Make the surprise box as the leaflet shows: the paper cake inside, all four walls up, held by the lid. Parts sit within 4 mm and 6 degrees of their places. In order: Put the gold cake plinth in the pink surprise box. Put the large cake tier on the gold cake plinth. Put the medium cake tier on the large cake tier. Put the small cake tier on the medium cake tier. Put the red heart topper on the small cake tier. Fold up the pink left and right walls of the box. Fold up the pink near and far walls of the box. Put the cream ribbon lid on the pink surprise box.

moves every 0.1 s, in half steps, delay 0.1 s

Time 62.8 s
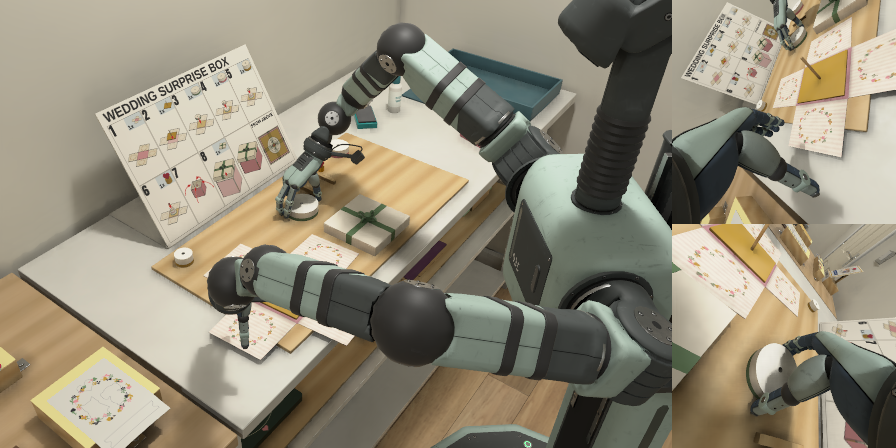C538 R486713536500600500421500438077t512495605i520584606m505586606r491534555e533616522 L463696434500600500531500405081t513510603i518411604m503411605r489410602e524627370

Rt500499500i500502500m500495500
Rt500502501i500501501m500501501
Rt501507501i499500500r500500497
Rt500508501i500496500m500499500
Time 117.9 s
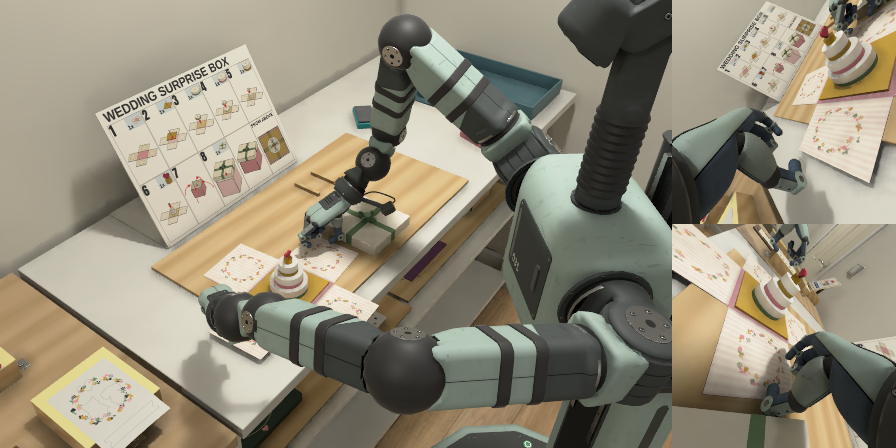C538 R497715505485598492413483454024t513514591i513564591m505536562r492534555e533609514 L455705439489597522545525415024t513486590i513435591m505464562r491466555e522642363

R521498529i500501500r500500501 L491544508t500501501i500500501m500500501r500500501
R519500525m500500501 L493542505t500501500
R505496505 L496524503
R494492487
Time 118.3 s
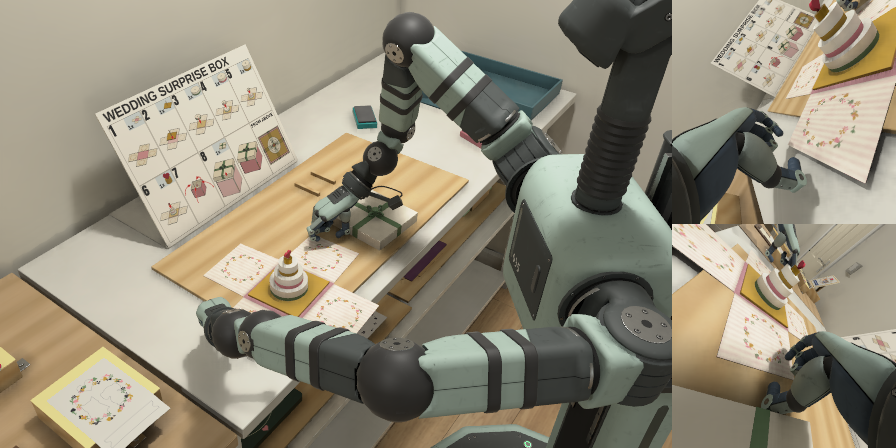C538 R500716511485598492413483454024t513514591i513565591m505536562r492534556e535609518 L453713441488597523545526415024t513486591i513436592m505464562r491466555e520648367

R493492483
hold
hold
hold
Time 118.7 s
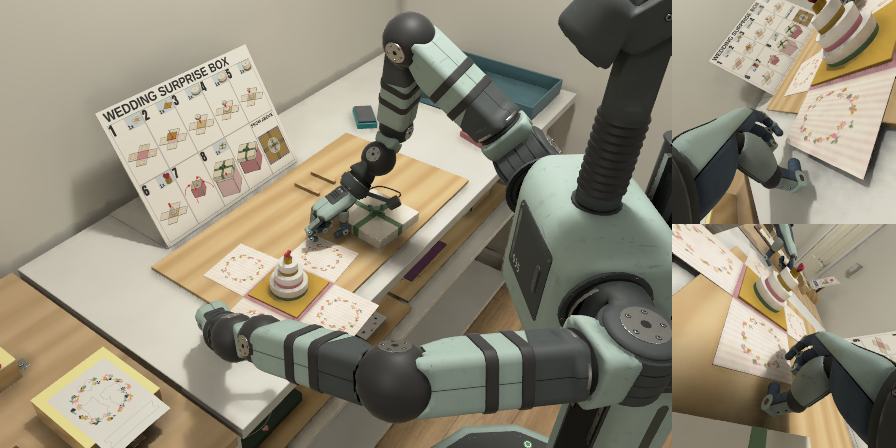C538 R499715508485599492413483454024t513514591i513565591m505536563r492534556e535609516 L453714441488597523545526415024t513486590i513436592m505464562r491466556e520648367

hold
R503504493 L504508501
R503510491 L505516505
R501512492 L505516505
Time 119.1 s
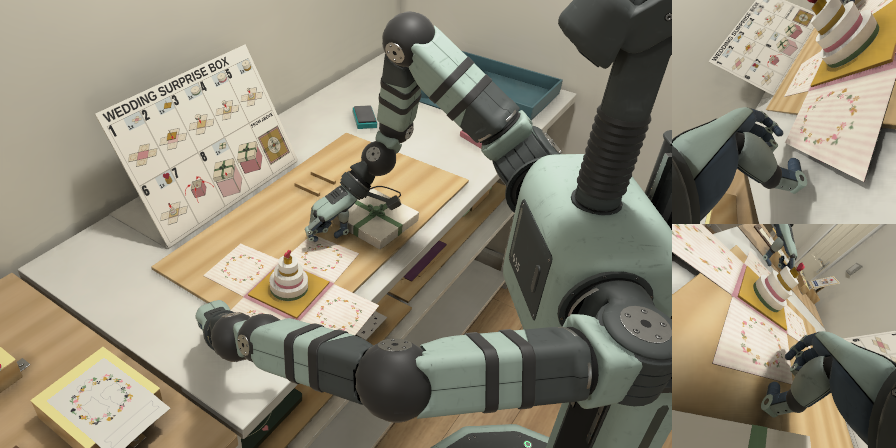C538 R499715508485598492413483454024t513514591i513565591m505536563r492534556e535609517 L453714441488597523545526415024t513486590i513436592m505464562r491466556e520648367

R499508494 L505508503
R499504492 L507502503
R498502490t501500500 L507500505
R497502492 L505498505
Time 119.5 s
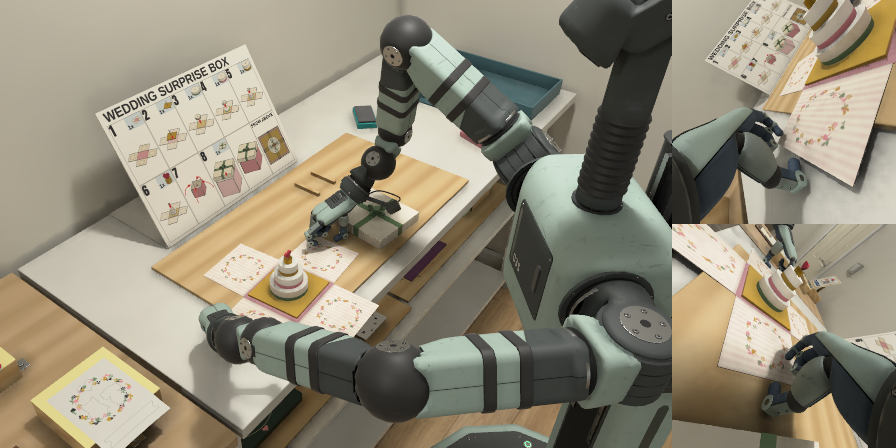C538 R498717507485598492413483454024t512514590i513565591m505536563r492534556e533610516 L454717443488597523545526415024t513486590i513436592m505464562r491466556e520650368

R499502492 L505498503
R499498494t502500501 L504494501
R499492494 L504490501t501499500
R499484494 L504482501
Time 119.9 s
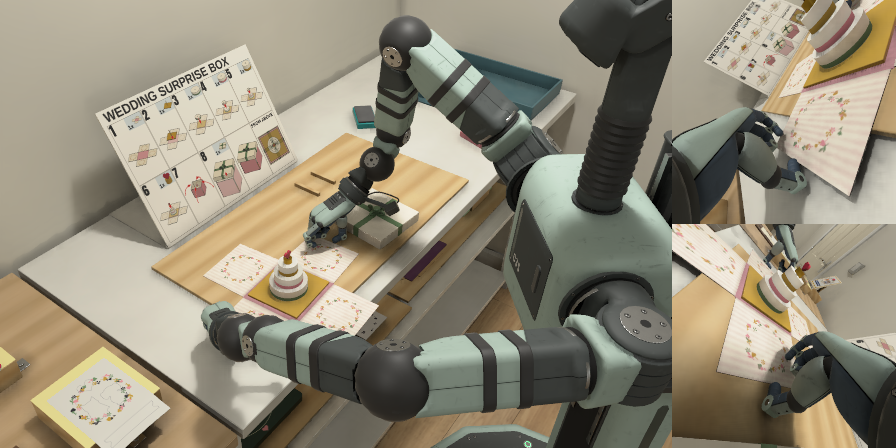C538 R498716506485599492413483454024t512514591i513565591m505536563r492534556e533610515 L455716443488597523545526415024t512487590i513436592m505464562r491466556e520649368

R501476494 L505474503
R500464490 L509464506t502499500
R496454487 L512454510
R492448479t502502499 L515448516t503499500
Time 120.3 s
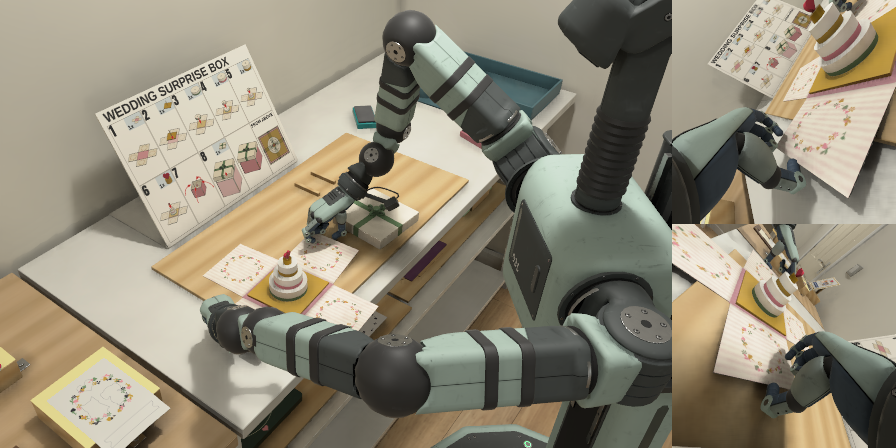C538 R497711505485599492413483454025t513513591i513565591m505536563r492534556e536604512 L455711444488597523545526415024t511486590i513436592m505464562r491466556e521644367

R490446475 L518450521t504499500
R487454474 L518460523
R488466476t503503499 L516470522e501490506
R493482485500502500500t500501500 L508480511t501500500
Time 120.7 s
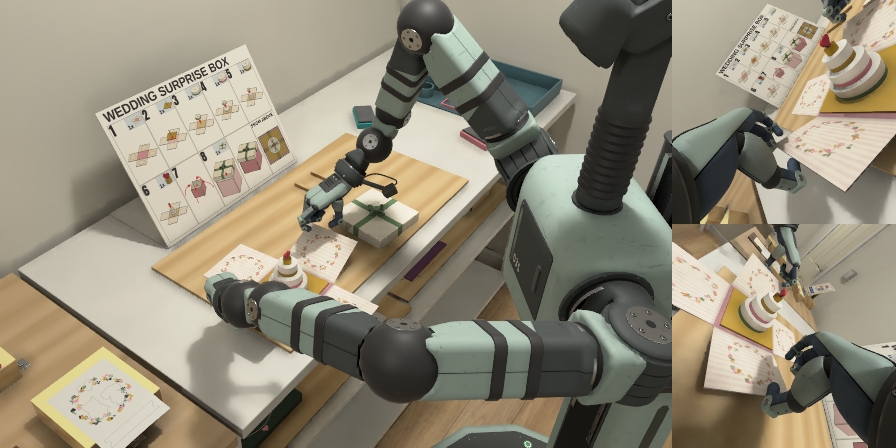C538 R495702501485599492413483454024t514514591i513565591m505536563r492534556e540597504 L458702448488597523545526415023t514486590i513436592m505464562r491466556e521639368

R501496496t499500500 L504494501t499500500
R510516510 L496516489
R516534524t499499500 L488536478
R517544525 L485544474
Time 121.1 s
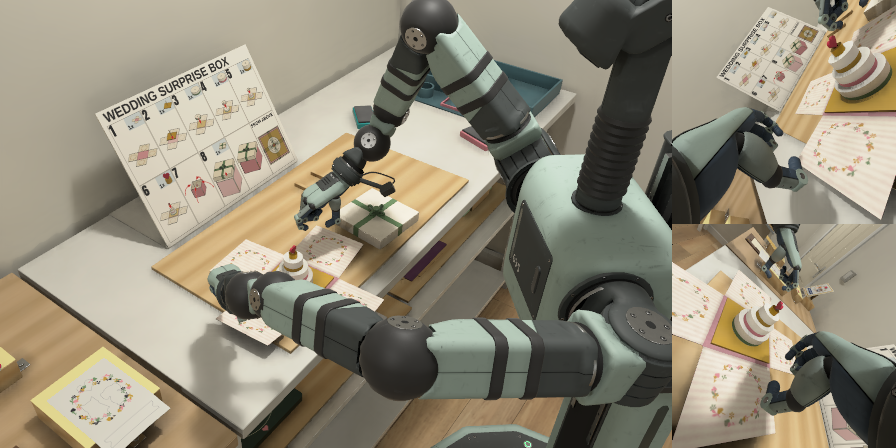C538 R495702501485599492413483454023t514515590i513565591m505536563r492534556e540597504 L458701448488597523545526415023t514485590i513436592m505464562r491466556e521640368

R514542520498500502500 L488542476502500502500
R513530514495500509500 L490534477509500505500
R512518510491498516500 L492526477516500507500
R512512508489498520500e500548569 L497514484512500508500
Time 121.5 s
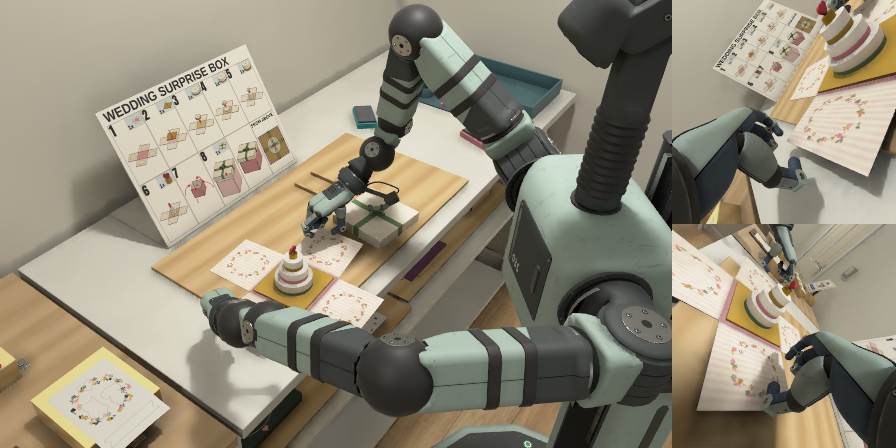C538 R497710505481598490413478455024t514514590i513565591m505536563r492534556e537607518 L454711443486595526545530416023t514485590i513436592m505464562r491466556e521648365

R510512508489500520500
R505508507494500513500
R502502502497500507500
L502498498502500500500
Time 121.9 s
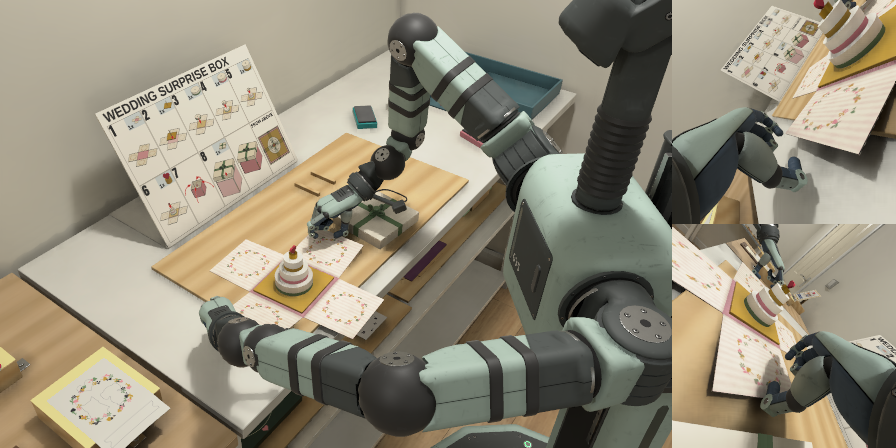C538 R498713507470594484417466456024t514514590i513565591m505536563r492534556e538613527 L454712442484594530544534417023t514485590i513436592m505464562r491466556e521649363

hold
L502498498
hold
hold
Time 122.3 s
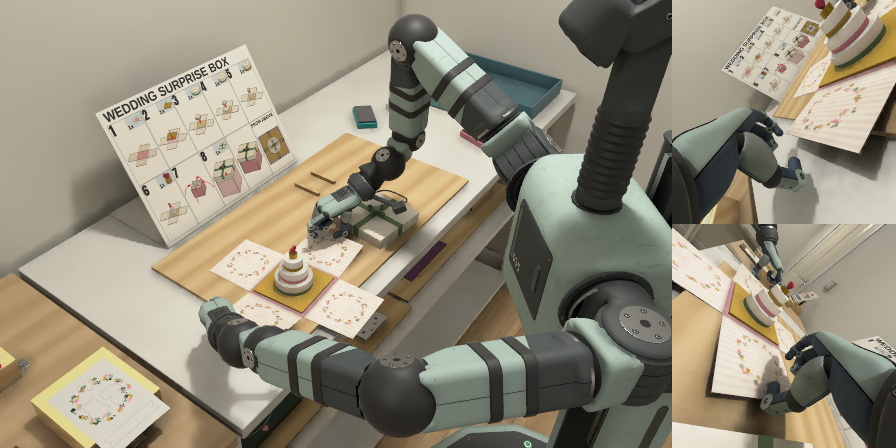C538 R498712507470594484417466456024t514514590i513565591m505536563r492534556e538614527 L454712442484594531544535417023t514485590i513436592m505464562r491466556e521649363

hold
L504498499
hold
L502498500
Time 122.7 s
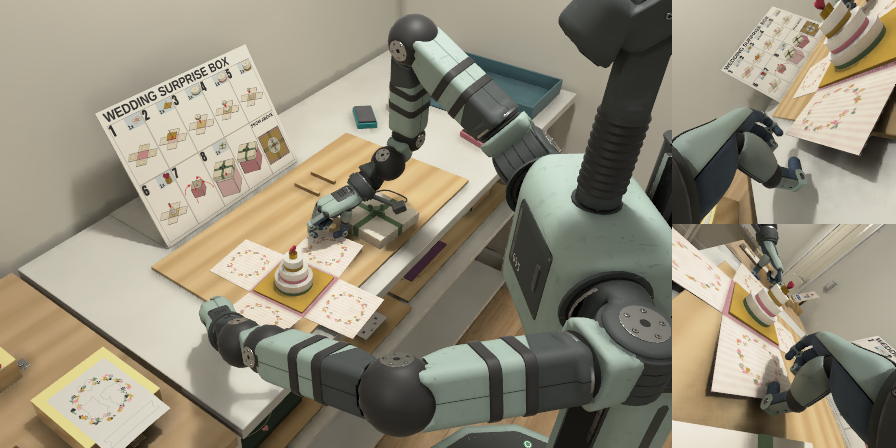C538 R498712507470594484417466456024t514514590i513565591m505536563r492534556e538614527 L454712443484594531544535417023t514485590i513436592m505464562r491466556e521649363

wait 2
R509492506 L507498505
R513488516 L512498510
R515494518 L515496516
R513504514 L515496514
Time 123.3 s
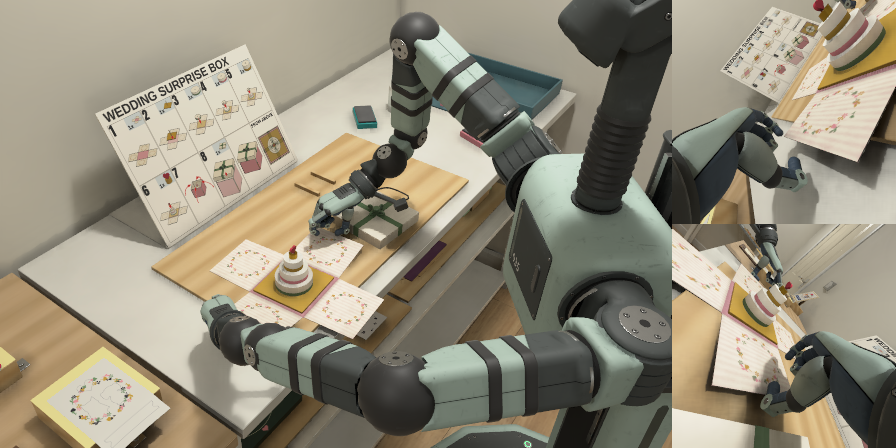C538 R500711509469594484417466456024t514514590i513565591m505536563r492534556e540613529 L455712444484594531544535417023t514485590i513436592m505464562r491466556e521649364

R508506509 L510498508
hold
R502500498
hold
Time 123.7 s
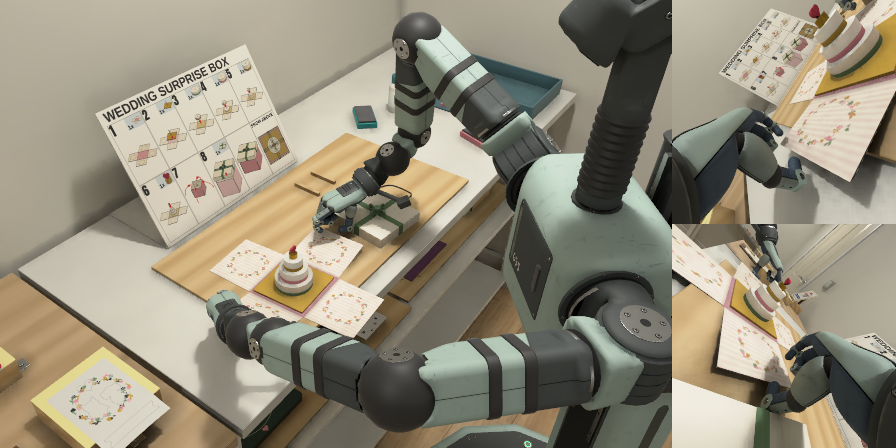C538 R501712511469594484417465456024t514514590i513565591m505536563r492534556e540614530 L456712446484594530544535417023t514485590i513436592m505464562r491466556e521649364

hold
hold
L502498498
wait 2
R502500500506500491500 L501496496495500497500
R502502500511500482500 L501496496491500495500
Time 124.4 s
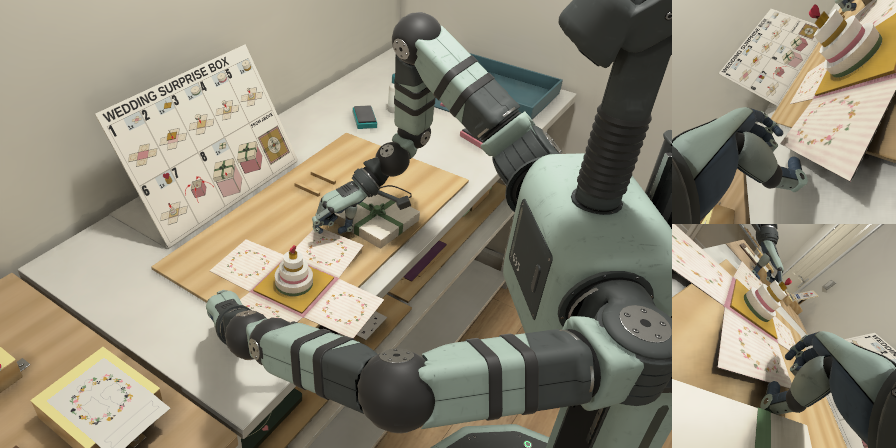C538 R501712511470594484417466456024t514514590i513565591m505536563r492534556e540613528 L456712446484594530544534417023t514485590i513436592m505464562r491466556e521648365

R500502500513500479500 L501496496489498494500
R500504500511500480500 L501498496489498494500
R502506500508498486500 L502498500493500497500
R501508496 L505502503
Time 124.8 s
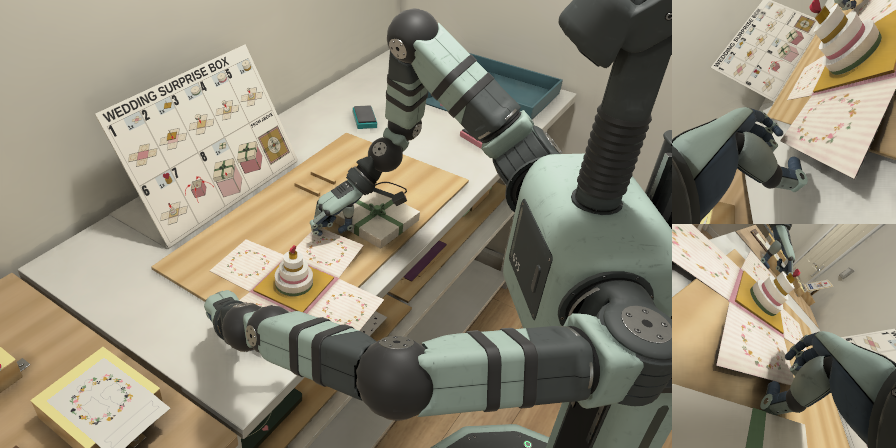C538 R501713511483598491413480454024t514514590i513565591m505536563r492534556e537609520 L456712445488596524546527415023t514485590i513436592m505464562r491466556e520646367

R499506494500500500500 L507504505
R499502492 L507502505
R499498492 L507498505
R498496490 L507496505
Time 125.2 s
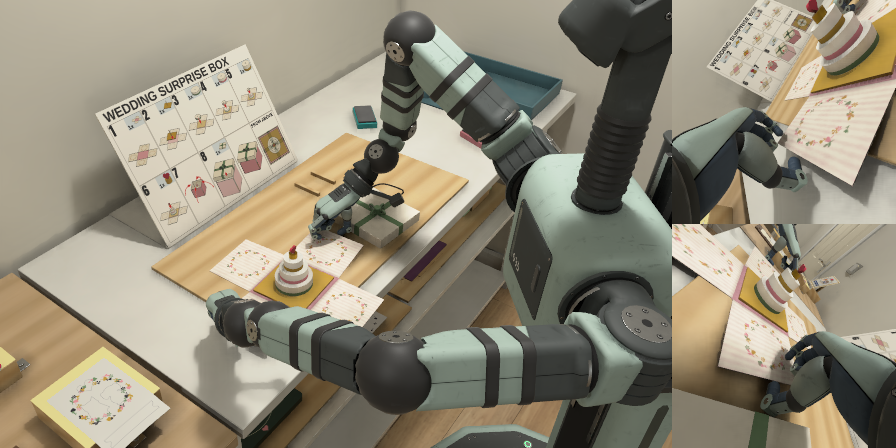C538 R500715510485599492413483453024t514514590i513565591m505536563r492534556e535609518 L457712446488597523546526415023t514485590i513436592m505464562r491466556e520646368

R499494492 L507492505
R499490494 L505490505
R499482494 L505484505t500501500
R499476492 L507480505
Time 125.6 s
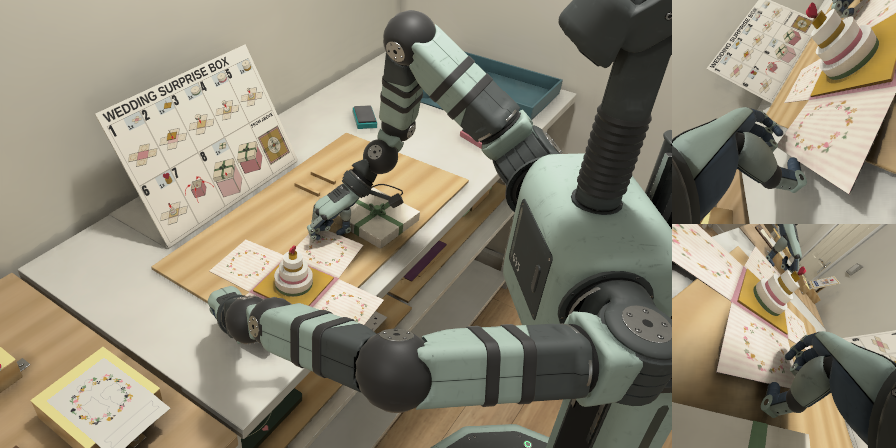C538 R500714509485599492413483453025t513513591i513565591m505536563r492534556e536607516 L457711447488597523546526415023t513486590i513436592m505464562r491466556e520644369

R496470489 L509474506500500500500e499494504
R496466487t501501500 L510472510t502500500
R493462483 L510470512
R490460479 L513470516
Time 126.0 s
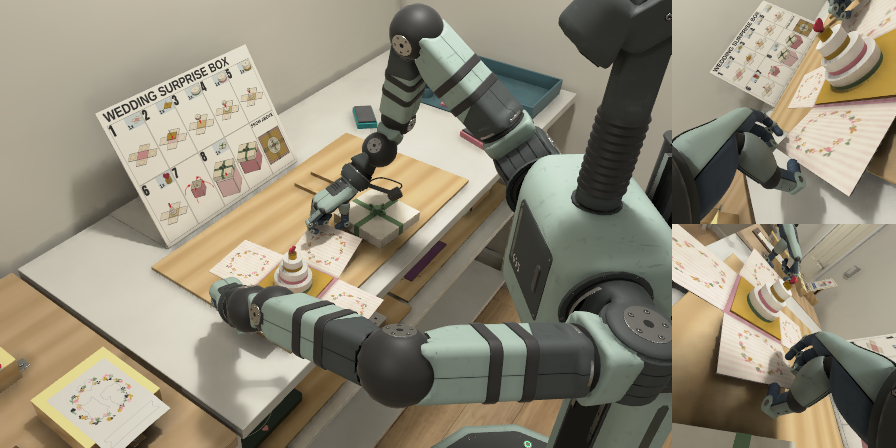C538 R499708508485599492413483453025t512513591i513565591m505536563r492534556e538602512 L459706449488597522546525415024t512487590i513436592m505464562r491466556e521642368

R490464477t502502500 L513470518
R490470477 L513474518t503500501
R495482485 L508482511
R501494496 L504494501t502499500
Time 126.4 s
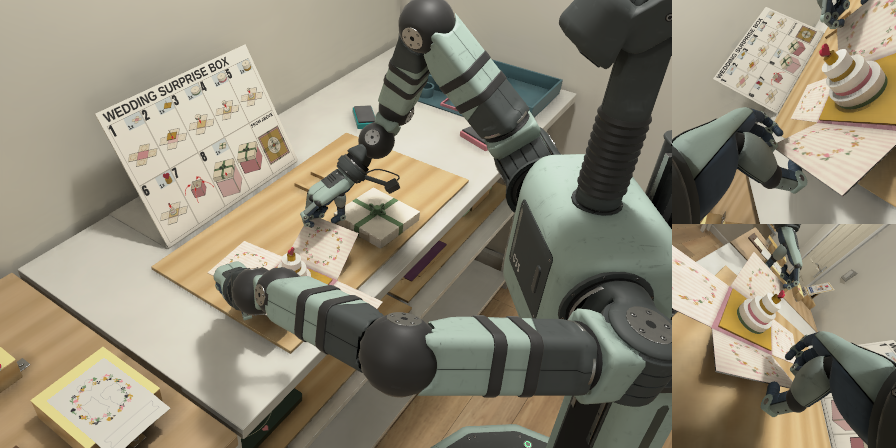C538 R496701504485599492413483453024t514514591i513565591m505536563r492534556e541597506 L461700453488597523546525415024t514487591i513436592m505464562r491466556e521638370

R510516510t501501499 L496516487t501499500
R514536522 L490534475
R516544524 L487544474t499500500
R514540522t499499500 L488542478
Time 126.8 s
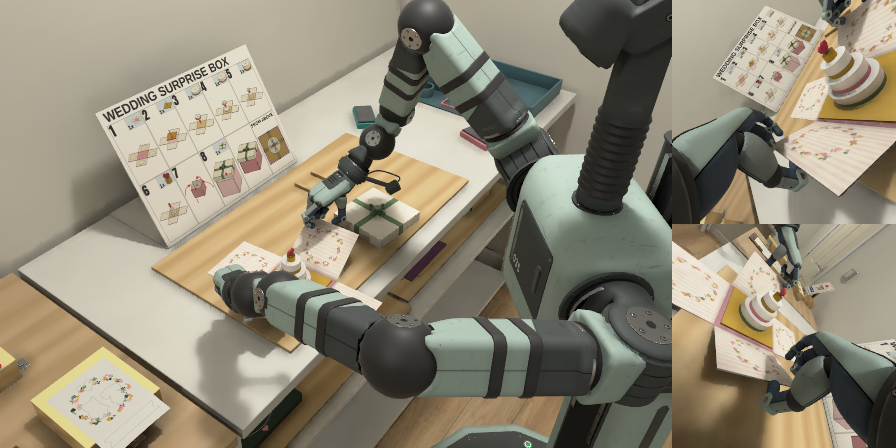C538 R498706506485599492413483453023t515515590i513565591m505536563r492534556e538602512 L459705450488597522546525415024t515486591i513436592m505464562r491466556e521642369

R513528516497500509500 L490532477509500505500
R512516512491500518500 L492524475516500509500
R512510510487500521500 L495512483
R510508510489500520500 L499504494505500503500t499500500
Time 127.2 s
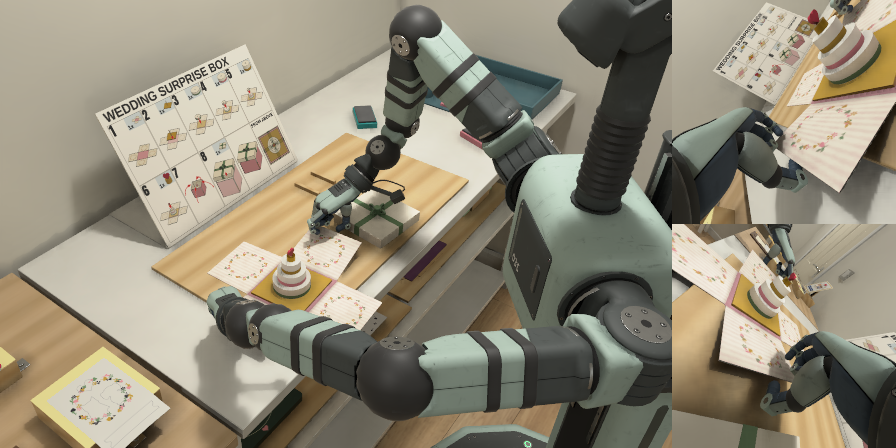C538 R500711510477597488415474454024t514514590i513565591m505536563r492534556e539610525 L456712445485595529545533417024t514486591i513436592m505464562r491466556e521648364

R507504507494500513500
hold
R501498496
hold
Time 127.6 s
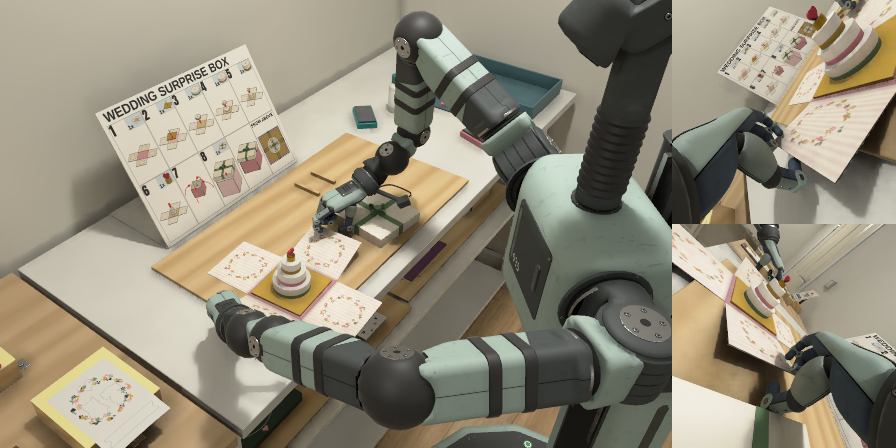C538 R501712511470594484417466456024t514514590i513565591m505536563r492534556e541613530 L456712446484594529544533417024t513486591i513436592m505464562r491466556e521648364

hold
R501500492
R497502484498500500500
R492502479 L504498499502500500500
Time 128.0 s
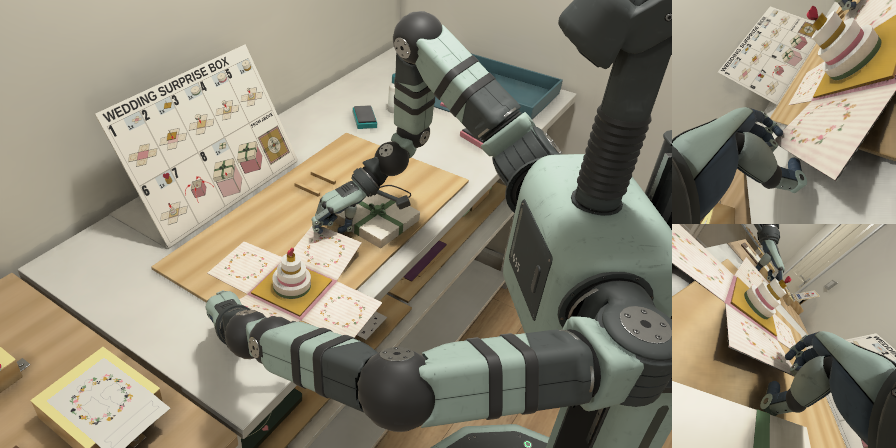C538 R500712510470594484417466456024t514514590i513565591m505536563r492534556e540613530 L456712446484594529544533417024t513486591i513436592m505464562r491466556e521648364

R490502479 L506496501
R492500479 L509496505502500502500
R493496483 L510494510
R496488487 L510488510
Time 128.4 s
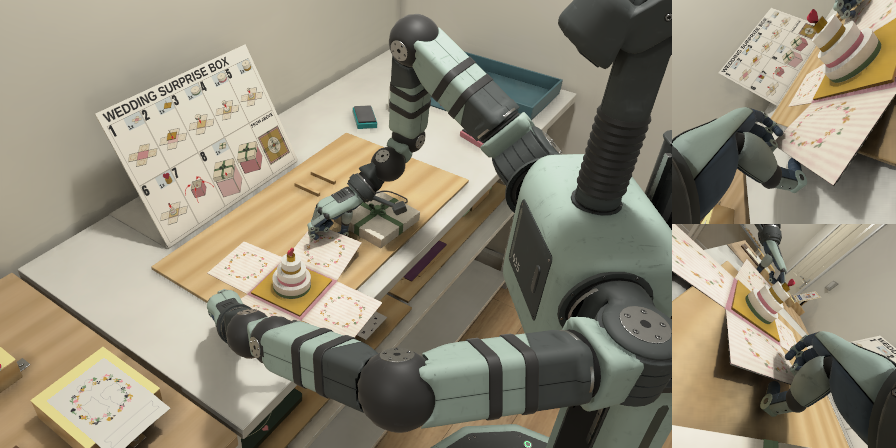C538 R498713506470594484417466456024t514514590i513565591m505536563r492534556e539614528 L457711446484594530544534417024t513486591i513436592m505464562r491466556e521648364

R496478489 L510480510
R493468483503500495500 L513470514496500499500
R488460476506500489500e493448424 L516462522493500495500e499474516
R483458471509500484500 L519458529491500494500
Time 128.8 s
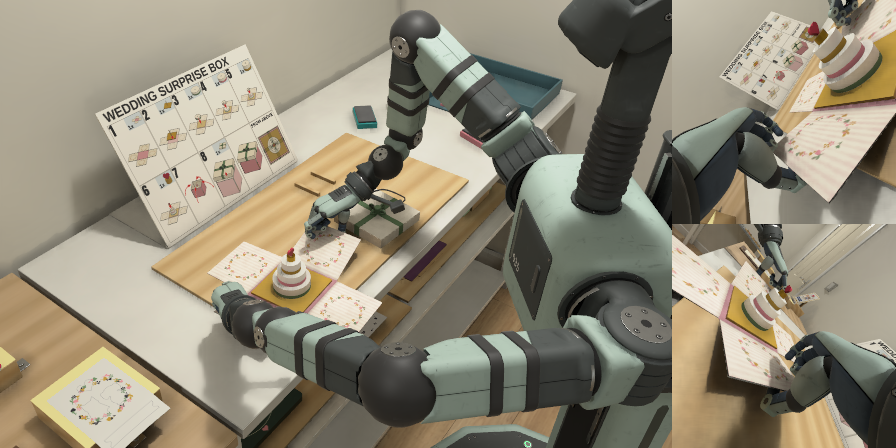C538 R496708503472595485416468455024t514514590i513565591m505536563r492534556e538606519 L459707450484594529545533417024t513486591i513436592m505464562r491466556e521644366

R480464467511500482500 L524466530491500495500
R479468461509500484500 L527470538493500497500
R479474459506500491500 L527474538496500499500
R476480458503502495500 L527482538
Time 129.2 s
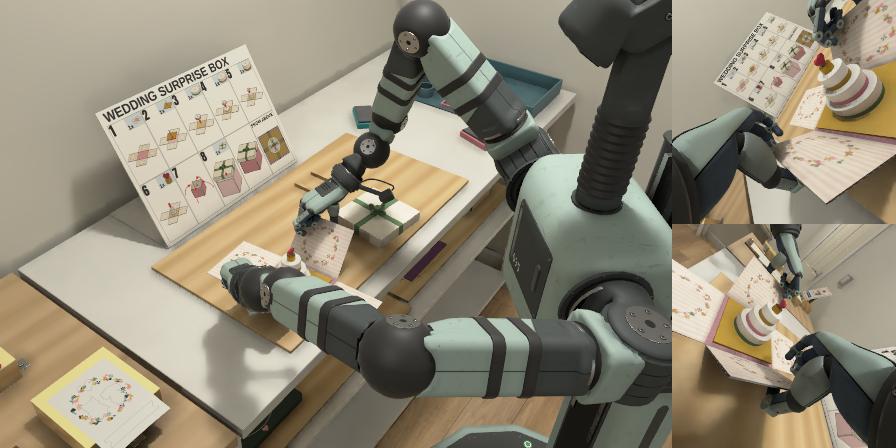C538 R492702496484598491414481453024t513514590i513565591m505536563r492534556e539597500 L464700457488596524546527415024t513486591i513436592m505464562r491466556e521638371

R477486459t500500501 L524490532t501500499
R487492474500500500500 L516496520
R499498494 L502500502
R514508520 L488510480t503500500
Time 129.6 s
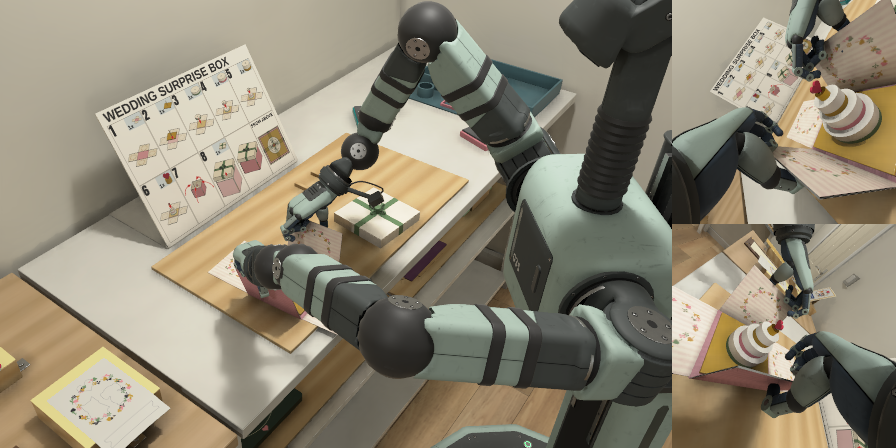C538 R488699490485599492413483454025t513513591i513565591m505536563r492534556e539596494 L467698462487596523545526415024t512486590i513436592m505463562r491466556e521637374

R525516538 L479516463t502499500
R530516543497500505500 L474516454502500500500t502499500
R530510543495500509500t500501499 L476510456504500501500t502499500
R530494541495500509500 L476494458505500503500t499500500
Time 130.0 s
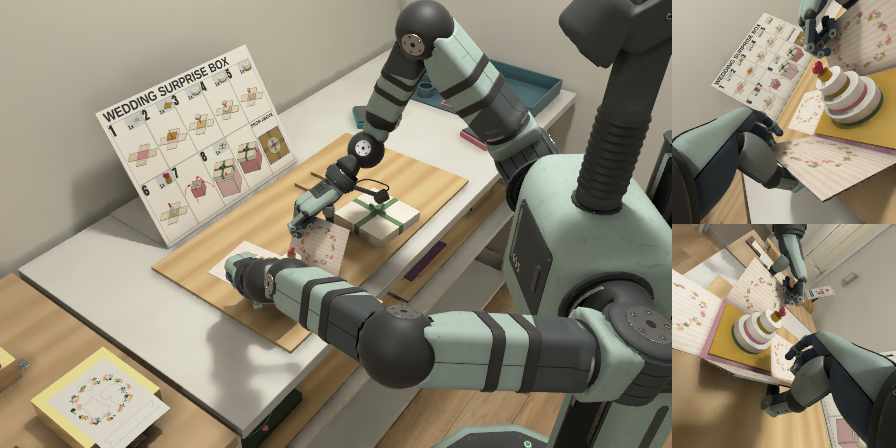C538 R493702497483598490413480454024t513514591i513565591m505536563r492534556e539599505 L462701455488596524545527415024t514486590i513436592m505463563r491466556e521639369

R529480538497500507500 L479480459
R518472521500500502500 L489470473
R503472504503502495500 L506472491500498498500e503492493
R482482493503514491500 L547484504498492498500
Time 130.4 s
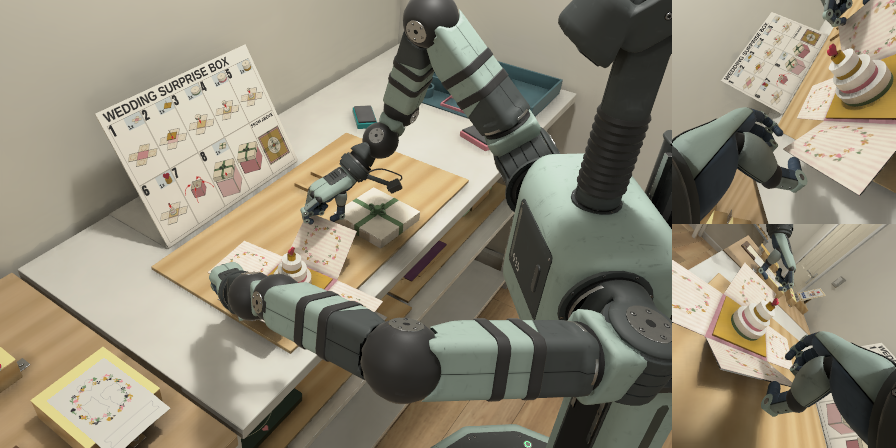C538 R497698504480597489414477454024t513514590i513565591m505536563r492534556e544596508 L459698449486596525545529415024t513486590i513436592m505463563r491466556e522638366

R468492489498528490500 L591496508498488498500
R464498490498536490500 L614500512498484500500
R464498490499538492500 L618500514500484500500e512482476
R461498489499538492500 L618502514500484498500e508484488
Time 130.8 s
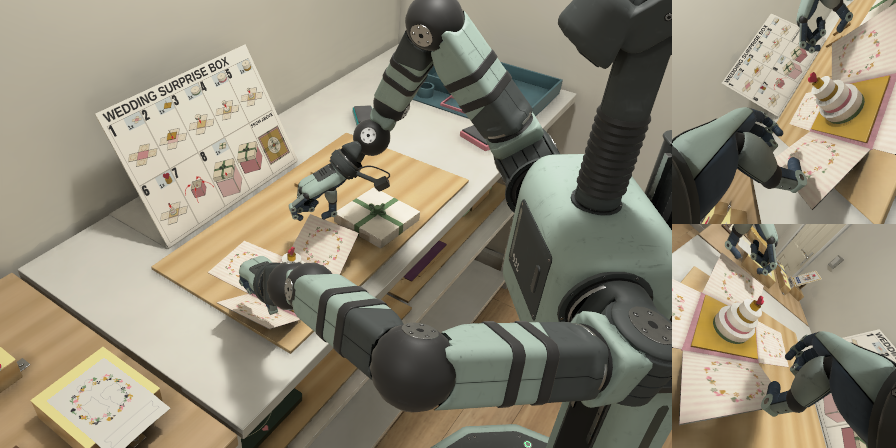C538 R490697502485599492405484472024t513514590i513565591m505536563r492534556e541594495 L477697451485596523553528420024t513486590i513436592m505463563r491466556e525633359

R459500489498538490500 L616502512500484498500e505480503
R459498489498538490500e489514413 L612506513498484498500e500476524
R462498491499538492500 L608510513498484498500e495480541
R462498491499538492500e498514441 L589528511498488500500e490494546
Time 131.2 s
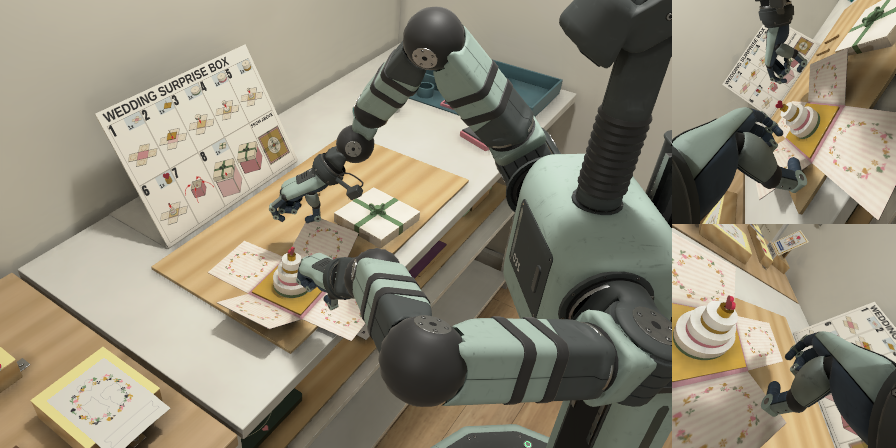C538 R482698500491599494400491499024t513514590i513565591m505536563r492534556e539596477 L500698454483596521562527427024t513486590i513436592m505463563r491466556e525628363

R462498491497536492500e500508465 L567550509500492500500
R460498491497538492500e498506478 L546572506
R460500491499538492500e495508485 L531578505
R460498491499538492500e490510492 L516554501
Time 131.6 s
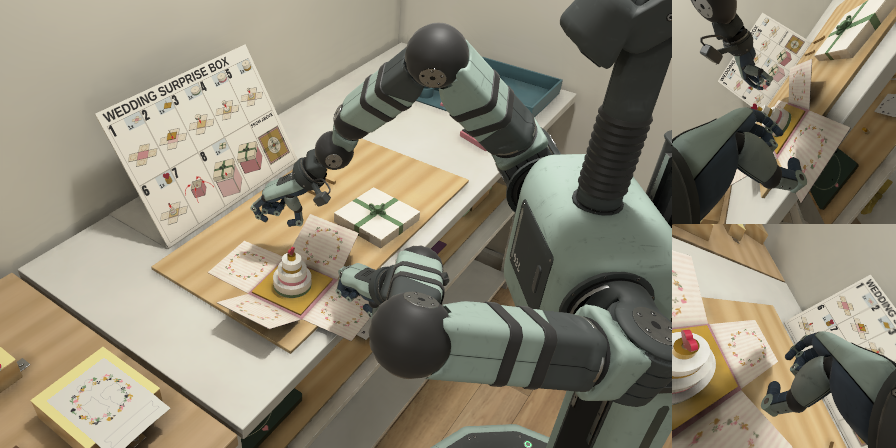C538 R475698499495600494403496522024t513514590i513565591m505536563r492534556e540597473 L512707455482596520566527430024t513486590i513436592m505463563r491466556e523632369

R464498490498536490500e487512498 L508520499
R464498490498538490500e483516505 L504500499
R464500492499538492500e477522506
R462500491499538492500e473528499
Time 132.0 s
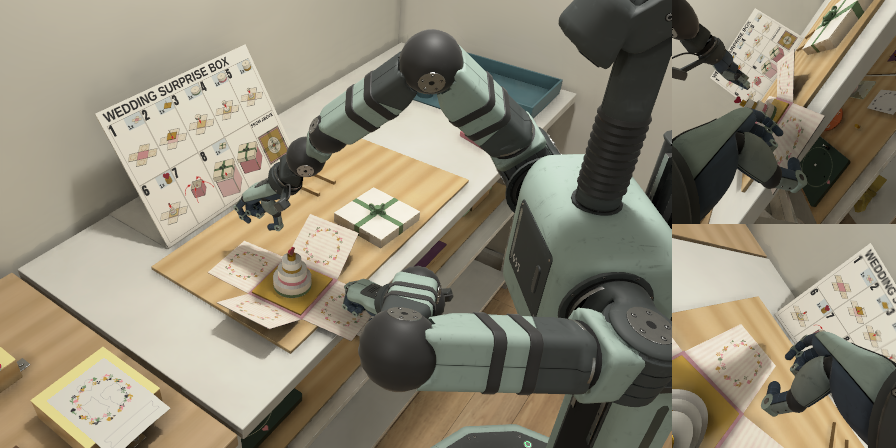C538 R465698497501600494414504551024t513514590i513565591m505536563r492534556e536600473 L515714455482596520566526430024t513486590i513436592m505463563r491466556e521638370

R464502490498536490500
R466506490496536491500
R470510493499534492500
R470526493499526494500
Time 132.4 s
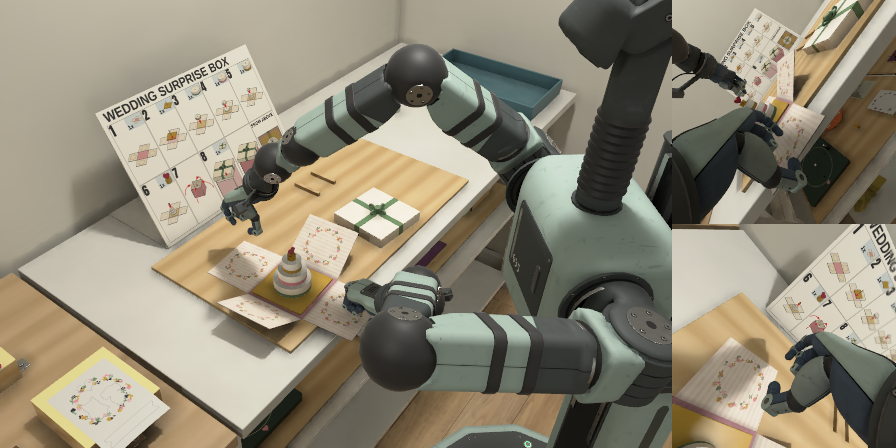C538 R457699495506599491431511571024t513514590i513565591m505536563r492534556e531607472 L514714455482596520566526430024t513486590i513436592m505463563r491466556e521638370

R468544491499516496500
R470566493
R479574494
R489552496
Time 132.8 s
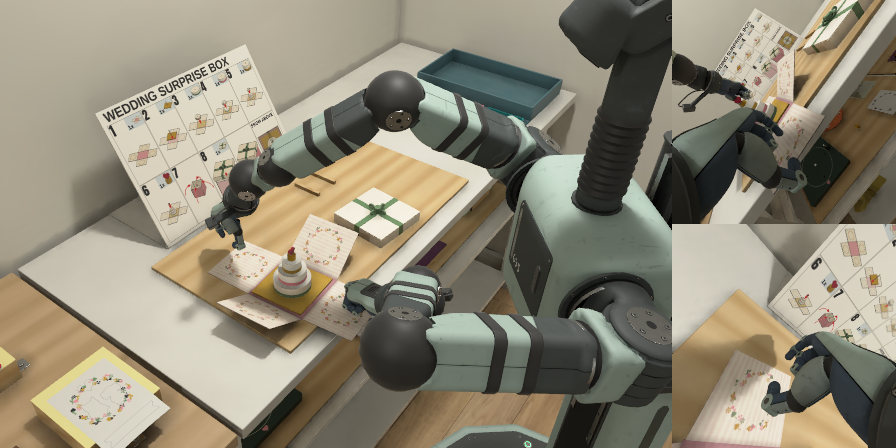C538 R451710494509599490439513578024t513514590i513565591m505536563r492534556e523619472 L514714455482596520566526430024t513486590i513436592m505463563r491466556e521638370

hold
hold
hold
hold
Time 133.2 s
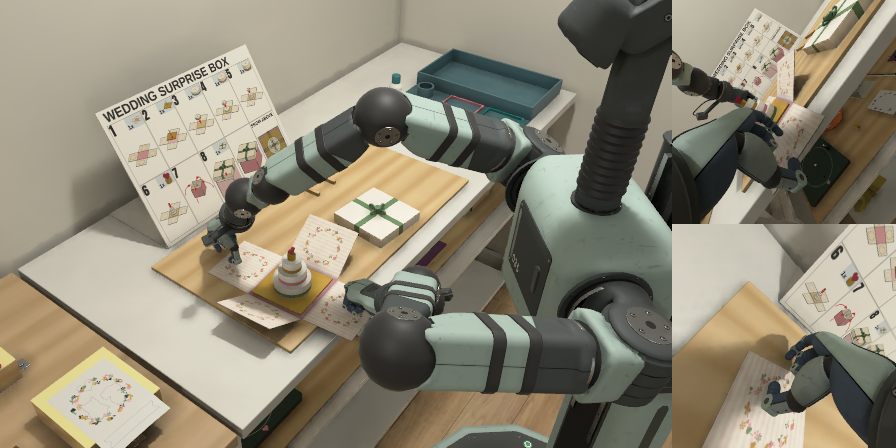C538 R450714493508599490439513578024t513514590i513565591m505536563r492534556e522621472 L515714455482596520566526430024t513486590i513436592m505463563r491466556e521638370

hold
R502500500 L500500500
L500500502
hold
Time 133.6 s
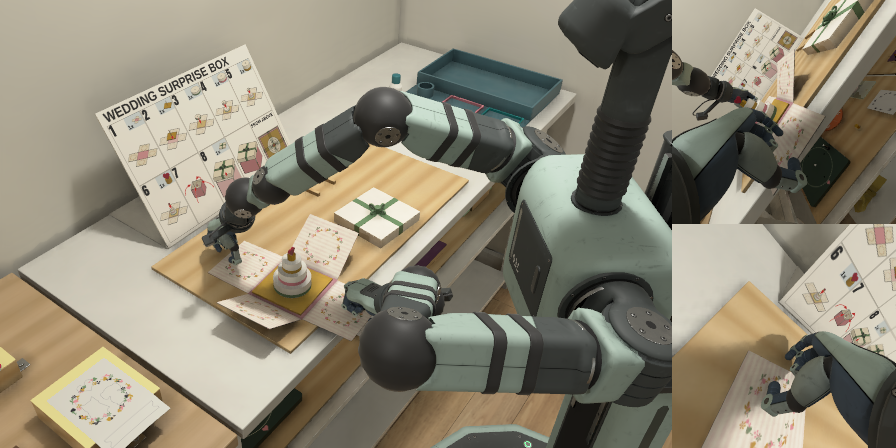C538 R450715493508599490439513578024t513514590i513565591m505536563r492534556e522621472 L514714456482596520566526430024t513486590i513436592m505463563r491466556e521638370

hold
hold
R507508505500500502500 L503506504
R512516510 L504512509498500500500
R514516508 L504512509
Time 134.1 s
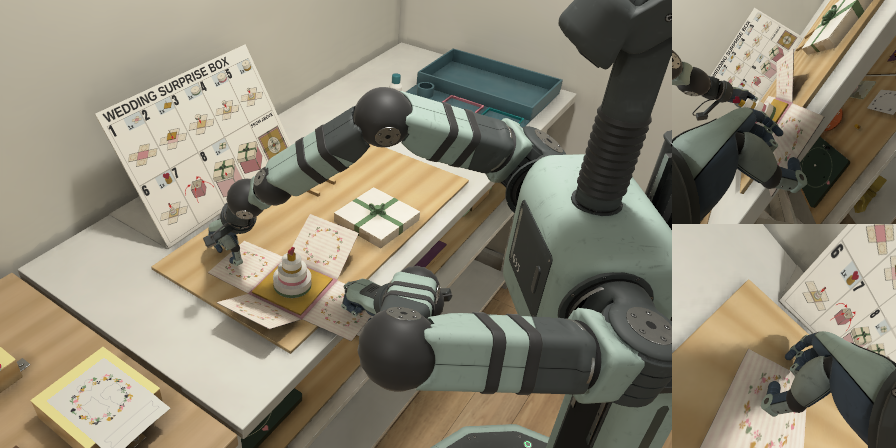C538 R451717494507599491439512578024t513514590i513565591m505536563r492534556e522621472 L514715456482597519566526430024t513486590i513436592m505463563r491466556e521639372

R508510501 L501508506
R508504497 L496504503
R509500494 L494500503
R511500494 L494498503
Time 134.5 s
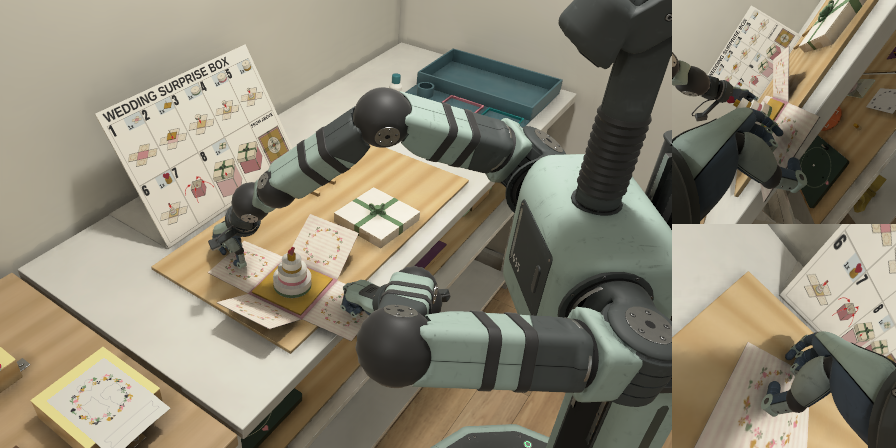C538 R452718495507599491439512578024t513514590i513565591m505536563r492534556e522622472 L514717457482597519566526429024t513486590i513436592m505463563r491466556e520640373

R509498494 L496496503
R508496497 L496492503
R506492497 L498488502
R506486497i500497500 L498482502
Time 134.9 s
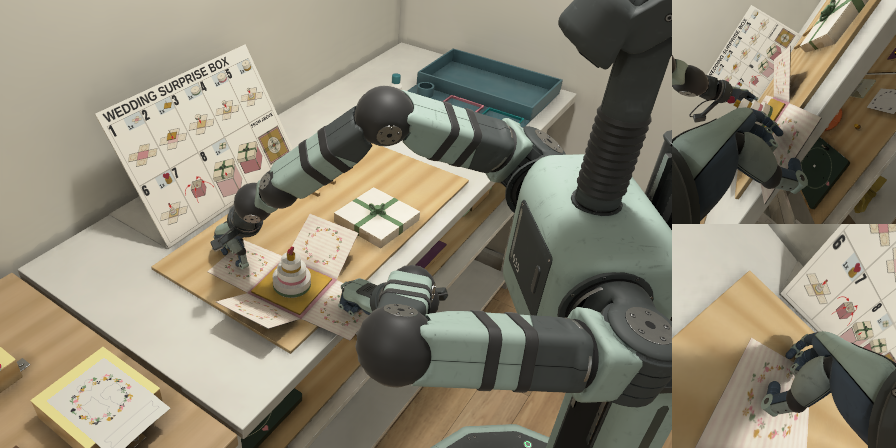C538 R453717494507599491439512578025t513514590i513568592m505536563r492534556e522620471 L513716458483597519566526429025t514487591i513436592m505463563r491466556e520639373

R508478497i500495500 L496476503
R511464496 L495464505
R517454491i500493499 L491454508
R522450488 L484448511t499498500
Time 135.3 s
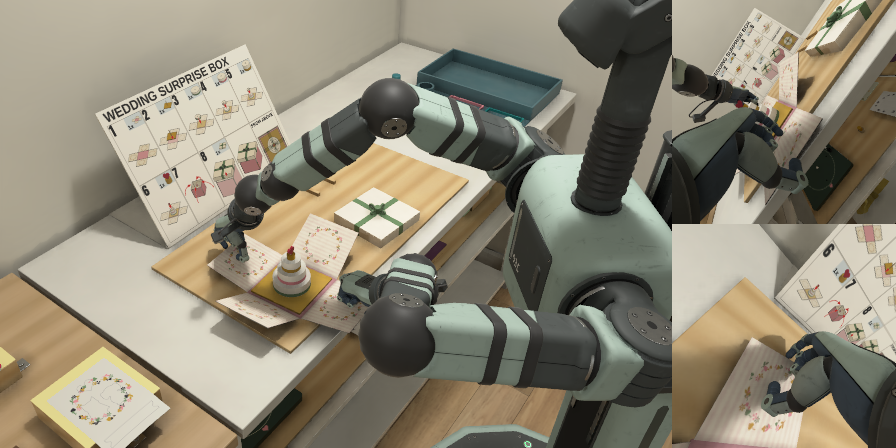C538 R454710493507599491439511578026t513514590i513569593m505536563r492534556e525615471 L512709459483597519566526429025t514487591i513436592m505463563r491466556e522633374

R526454485i500492498 L480448514
R528462485i500491498 L476456514
R526474485i500491498 L478468514t499497500e504488499
R518488489 L487482508e500500498
